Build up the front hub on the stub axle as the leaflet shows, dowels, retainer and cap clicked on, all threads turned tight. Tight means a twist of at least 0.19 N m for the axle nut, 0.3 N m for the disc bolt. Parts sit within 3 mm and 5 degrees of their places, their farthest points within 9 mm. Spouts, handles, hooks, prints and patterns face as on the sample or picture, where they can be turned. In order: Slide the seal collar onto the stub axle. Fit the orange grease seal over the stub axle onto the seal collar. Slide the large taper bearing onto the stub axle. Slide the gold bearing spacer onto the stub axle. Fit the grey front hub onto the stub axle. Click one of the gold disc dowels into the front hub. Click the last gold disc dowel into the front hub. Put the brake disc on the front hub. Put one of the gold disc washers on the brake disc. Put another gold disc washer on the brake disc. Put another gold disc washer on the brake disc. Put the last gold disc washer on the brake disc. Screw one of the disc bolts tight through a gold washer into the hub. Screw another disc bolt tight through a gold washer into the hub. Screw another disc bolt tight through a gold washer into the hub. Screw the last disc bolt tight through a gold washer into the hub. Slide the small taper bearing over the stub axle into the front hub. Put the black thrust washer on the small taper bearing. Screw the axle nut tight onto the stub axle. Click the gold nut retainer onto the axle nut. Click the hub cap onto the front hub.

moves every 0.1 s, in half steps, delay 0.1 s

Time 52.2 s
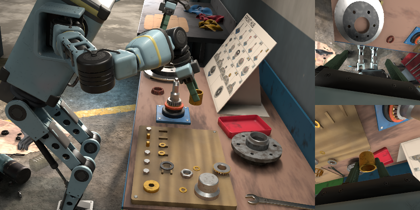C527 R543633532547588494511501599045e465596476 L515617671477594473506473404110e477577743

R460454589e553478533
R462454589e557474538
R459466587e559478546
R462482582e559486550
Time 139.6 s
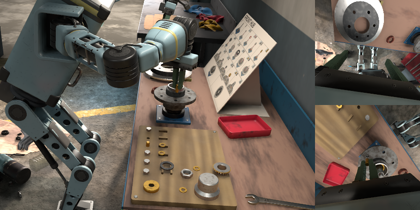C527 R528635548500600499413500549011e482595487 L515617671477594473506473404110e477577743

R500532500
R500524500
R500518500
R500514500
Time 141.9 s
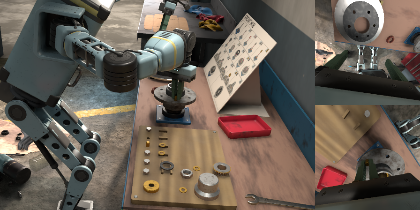C527 R528646548500600499413500549011e481599486 L515617671477594473506473404110e477577743

hold
hold
hold
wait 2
R500494500502500499510
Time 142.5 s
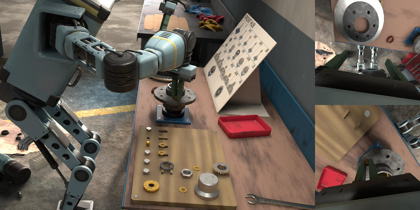C527 R528646548500600499413500549011e481599486 L515617671477594473506473404110e477577743

hold
R500494500500500500500
hold
hold
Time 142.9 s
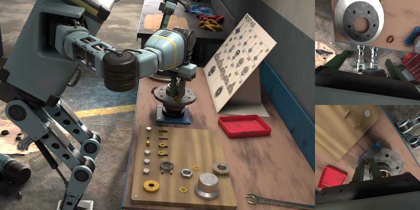C527 R528645548500600500413500549021e481599486 L515617671477594473506473404110e477577743

hold
hold
R499480498500496500500
R497462492500494500507
R482468466
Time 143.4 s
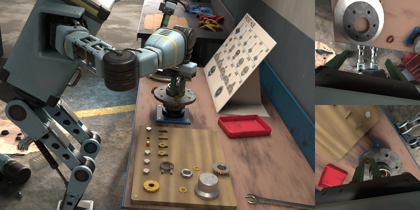C527 R528642548500600499412500547021e481598486 L515617671477594473506473404110e477577743

R468488435
R460512418
R460532416
R460542416
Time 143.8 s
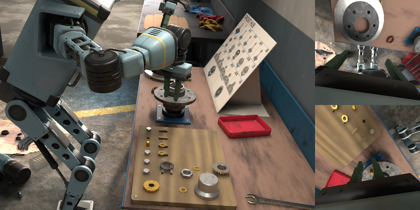C527 R521641534500600500412500547028e470597479 L515617671477594473506473404110e477577743

R460542416
R460540416
R460538416
R461538420
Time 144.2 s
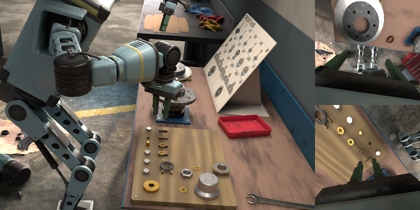C527 R512650515500600500411500547028e451597471 L515617671477594473506473404110e477577743

R465536425
R472528442
R480520460
R491510480
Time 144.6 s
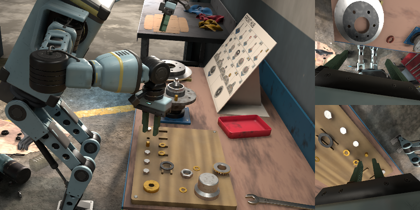C527 R505657501500600500411500546028e436595468 L515617671477594473506473404110e477577743

R497502492498500501500
hold
hold
hold
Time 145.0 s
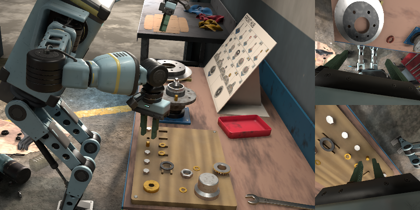C527 R505658499499600499411500546028e434594468 L515617671477594473506473404110e477577743

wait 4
R500518500500500500496
R501534502
R501538502
R500532500
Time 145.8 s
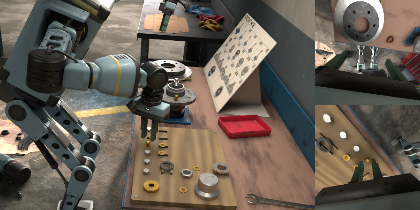C527 R505662500499600499411500546024e435595468 L515617671477594473506473404110e477577743

R500522500
R500514500
hold
hold
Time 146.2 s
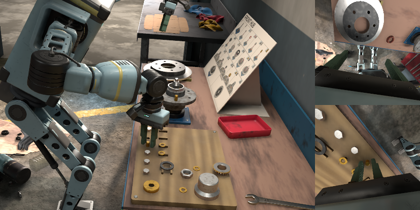C527 R505667500499600500411500546024e436596468 L515617671477594473506473404110e477577743

R500500500502500499477
hold
hold
hold
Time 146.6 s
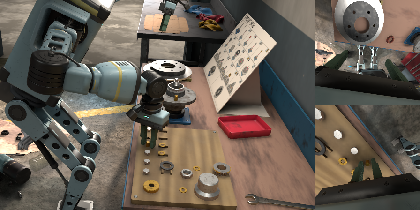C527 R505667500500600500411499546024e435596468 L515617671477594473506473404110e477577743

hold
hold
hold
hold
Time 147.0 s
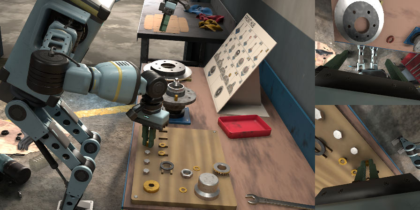C527 R505667500500600500411499546011e435596468 L515617671477594473506473404110e477577743

hold
hold
R500496500
R500490500
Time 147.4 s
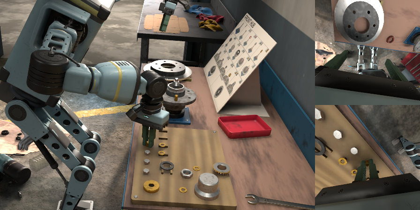C527 R505667500500600500411500546011e435596468 L515617671477594473506473404110e477577743

R500486500
R500482500
R500480500
hold
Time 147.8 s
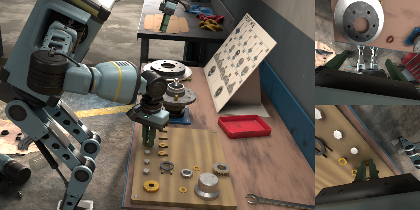C527 R505667500499600501411499546011e435595468 L515617671477594473506473404110e477577743

hold
hold
R500482500498500501500
hold
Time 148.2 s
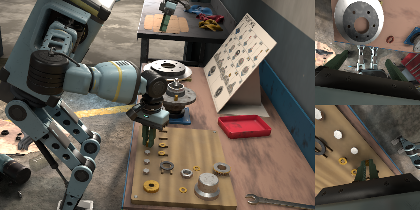C527 R505667500499600501411499546011e435595468 L515617671477594473506473404110e477577743

hold
hold
hold
hold
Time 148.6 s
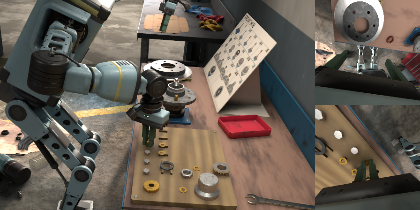C527 R505667500499600500411499546011e435595468 L515617671477594473506473404110e477577743

hold
hold
hold
hold
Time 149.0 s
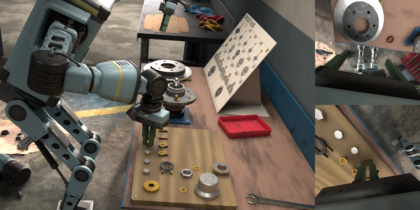C527 R505667500499600500411499546011e435595468 L515617671477594473506473404110e477577743

hold
hold
hold
hold
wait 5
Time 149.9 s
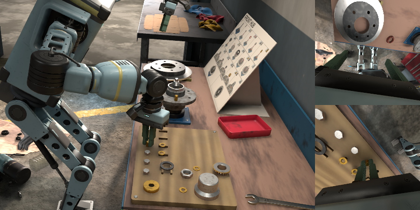C527 R505666500499600500411499546011e435595468 L515617671477594473506473404110e477577743

hold
hold
hold
R500486500
hold
hold
hold
hold
hold
hold
hold
hold
hold
hold
hold
hold
hold
R500486500
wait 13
R500486500
hold
hold
hold
hold
hold
hold
hold
hold
hold
hold
R502486499
hold
hold
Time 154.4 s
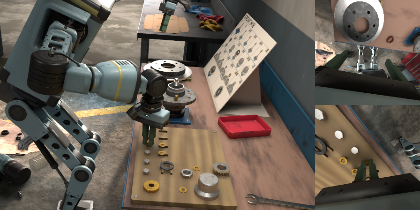C527 R505666500499600500411499546011e435595468 L515617671477594473506473404110e477577743

hold
hold
hold
hold
hold
hold
hold
hold
hold
R502484499
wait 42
R502484499
hold
hold
hold
hold
hold
hold
hold
hold
hold
hold
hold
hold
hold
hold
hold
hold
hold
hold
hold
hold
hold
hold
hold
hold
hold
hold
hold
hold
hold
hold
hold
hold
R502484499
hold
hold
hold
hold
hold
hold
hold
hold
hold
hold
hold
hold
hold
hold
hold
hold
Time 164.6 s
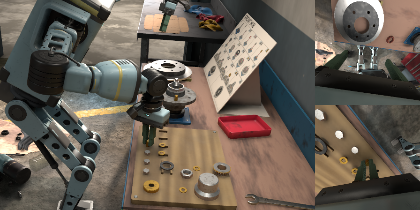C527 R505666500499600500411499546011e435595468 L515617671477594473506473404110e477577743

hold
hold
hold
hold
R502484499
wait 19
R502484499
hold
hold
hold
hold
hold
hold
hold
hold
hold
hold
hold
hold
hold
hold
R502484499
hold
hold
hold
hold
hold
hold
hold
hold
hold
hold
hold
hold
R502484499
hold
hold
hold
hold
hold
hold
hold
hold
hold
hold
hold
R502484499
hold
hold
hold
hold
hold
hold
hold
hold
hold
hold
R502484499
hold
hold
hold
hold
hold
hold
hold
hold
hold
hold
hold
hold
hold
R502484499
hold
hold
hold
hold
hold
hold
hold
hold
hold
hold
hold
hold
R502484499
hold
hold
hold
hold
hold
hold
hold
hold
hold
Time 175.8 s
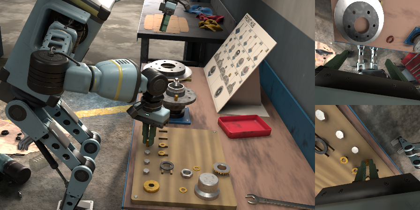C527 R505665500499600500411499546011e435595468 L515617671477594473506473404110e477577743

hold
hold
R502484499
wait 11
R502484499
hold
hold
hold
hold
hold
hold
hold
hold
hold
hold
R502484499
hold
hold
R502484499497500499500
hold
hold
hold
hold
hold
hold
hold
hold
hold
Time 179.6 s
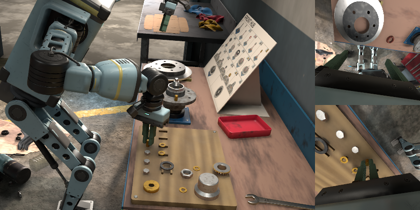C527 R505665500499600500411499546011e435595468 L515617671477594473506473404110e477577743

hold
hold
hold
hold
hold
R502484499
hold
hold
hold
hold
hold
hold
hold
hold
hold
hold
hold
hold
R502484499
hold
hold
hold
hold
hold
hold
hold
hold
hold
hold
hold
hold
R502482499
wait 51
R504482499
hold
hold
hold
hold
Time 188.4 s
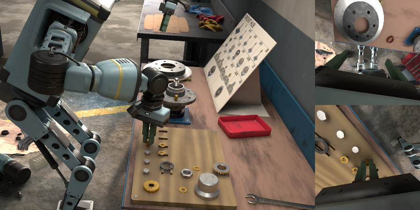C527 R505665500498600500411498546011e435595468 L515617671477594473506473404110e477577743

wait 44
R504482499
hold
hold
hold
hold
hold
hold
hold
hold
hold
hold
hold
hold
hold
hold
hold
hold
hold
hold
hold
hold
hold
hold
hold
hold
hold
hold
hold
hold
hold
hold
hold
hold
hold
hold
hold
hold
R504482499
hold
hold
hold
hold
hold
hold
hold
hold
hold
hold
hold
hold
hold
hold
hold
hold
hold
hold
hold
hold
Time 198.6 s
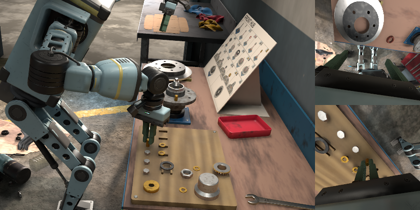C527 R505664500498600500411498546011e435595468 L515617671477594473506473404110e477577743

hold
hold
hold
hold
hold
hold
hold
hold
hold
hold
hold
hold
R504482499
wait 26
R504482499
hold
hold
hold
hold
hold
hold
hold
hold
hold
hold
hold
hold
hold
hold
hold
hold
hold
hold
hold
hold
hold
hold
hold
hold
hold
R504482499
hold
hold
hold
hold
hold
hold
hold
hold
hold
hold
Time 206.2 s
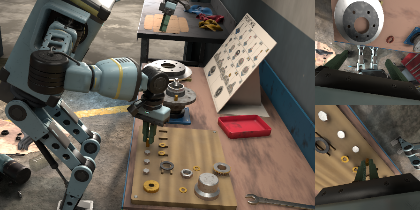C527 R505664500498600500411498546011e435595468 L515617671477594473506473404110e477577743

hold
hold
hold
hold
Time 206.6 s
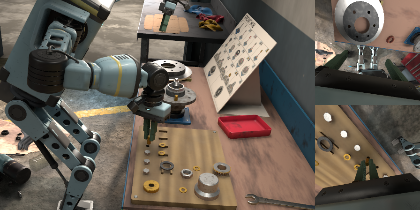C527 R505661499500600499411500546011e435595468 L515617671477594473506473404110e477577743

hold
R498500501
hold
hold
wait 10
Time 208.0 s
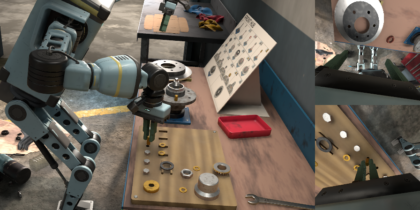C527 R505661499499600499411500546011e435595468 L515617671477594473506473404110e477577743

hold
hold
hold
R500498500
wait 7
R501478502500498500500
R503456508500494500500
R510448537
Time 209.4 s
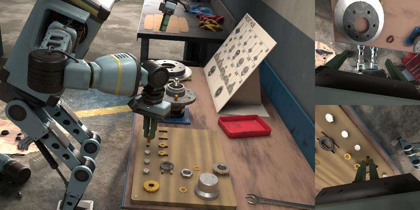C527 R505658500499600499411500545011e435595468 L515617671477594473506473404110e477577743

R520450567
R525450582e568504509
R527450588
R527450588
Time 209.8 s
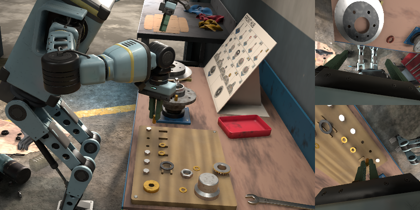C527 R510647514500600498410500544011e444595469 L515617671477594473506473404110e477577743

R525452589
R525452589
R525450589e584488537
R525450589e585482546
